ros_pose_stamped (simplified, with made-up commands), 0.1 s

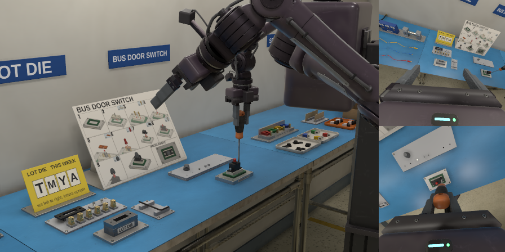R 350 -180 1104, 0 0 -100, -52 -85 0, 31. L 255 464 1327, 73 -23 -64, -16 -97 16, 110. Base. Camera -199 1287 1510, 44 -86 -26, -89 -46 0
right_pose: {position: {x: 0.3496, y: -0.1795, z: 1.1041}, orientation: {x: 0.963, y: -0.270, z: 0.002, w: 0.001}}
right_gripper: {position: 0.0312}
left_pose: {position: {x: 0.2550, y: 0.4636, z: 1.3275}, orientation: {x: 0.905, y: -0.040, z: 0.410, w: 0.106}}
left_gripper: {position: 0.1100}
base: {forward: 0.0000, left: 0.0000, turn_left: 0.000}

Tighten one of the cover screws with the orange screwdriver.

right_pose: {position: {x: 0.3516, y: -0.1797, z: 1.1018}, orientation: {x: 0.863, y: -0.506, z: 0.003, w: 0.001}}
right_gripper: {position: 0.0217}
left_pose: {position: {x: 0.2551, y: 0.4632, z: 1.3277}, orientation: {x: 0.905, y: -0.040, z: 0.410, w: 0.106}}
base: {forward: -0.0001, left: -0.0001, turn_left: 0.000}
